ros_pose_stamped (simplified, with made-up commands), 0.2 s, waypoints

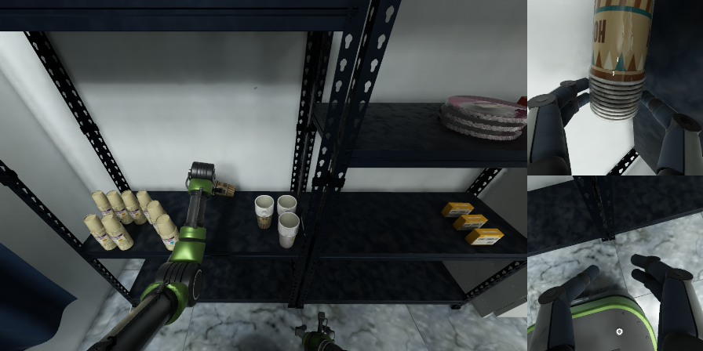R 332 -172 432, 52 -12 -84, -18 -98 3, 44, tips 0 -31 145, 12 30 146, -12 31 146. L 816 252 666, 81 10 -58, -59 24 -77, 68, tips 0 43 145, 12 -42 146, -12 -42 146. Base. Head 0 38. Camera 119 0 1277, 79 0 -62, 0 -100 0
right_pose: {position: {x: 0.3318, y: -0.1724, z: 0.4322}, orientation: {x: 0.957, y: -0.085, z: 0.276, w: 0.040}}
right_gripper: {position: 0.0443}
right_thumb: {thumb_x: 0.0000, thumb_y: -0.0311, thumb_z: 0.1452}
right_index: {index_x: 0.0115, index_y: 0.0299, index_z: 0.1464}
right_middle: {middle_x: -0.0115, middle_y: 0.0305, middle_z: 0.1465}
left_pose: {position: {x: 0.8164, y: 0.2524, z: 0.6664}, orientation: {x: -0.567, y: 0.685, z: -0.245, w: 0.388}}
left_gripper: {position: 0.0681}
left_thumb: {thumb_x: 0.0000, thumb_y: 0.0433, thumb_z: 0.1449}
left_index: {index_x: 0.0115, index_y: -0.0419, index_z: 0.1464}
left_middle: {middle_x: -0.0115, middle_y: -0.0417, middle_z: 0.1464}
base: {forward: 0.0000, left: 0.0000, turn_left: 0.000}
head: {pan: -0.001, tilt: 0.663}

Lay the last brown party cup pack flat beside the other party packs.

right_pose: {position: {x: 0.3314, y: -0.1722, z: 0.4325}, orientation: {x: 0.956, y: -0.084, z: 0.276, w: 0.041}}
right_gripper: {position: 0.0444}
right_thumb: {thumb_x: 0.0000, thumb_y: -0.0313, thumb_z: 0.1452}
right_index: {index_x: 0.0115, index_y: 0.0292, index_z: 0.1464}
right_middle: {middle_x: -0.0115, middle_y: 0.0307, middle_z: 0.1464}
left_pose: {position: {x: 0.7860, y: 0.2248, z: 0.6796}, orientation: {x: -0.425, y: 0.728, z: -0.252, w: 0.475}}
left_gripper: {position: 0.0533}
left_thumb: {thumb_x: 0.0000, thumb_y: 0.0274, thumb_z: 0.1432}
left_index: {index_x: 0.0115, index_y: -0.0290, index_z: 0.1449}
left_middle: {middle_x: -0.0115, middle_y: -0.0283, middle_z: 0.1453}
base: {forward: 0.0008, left: 0.0001, turn_left: 0.000}
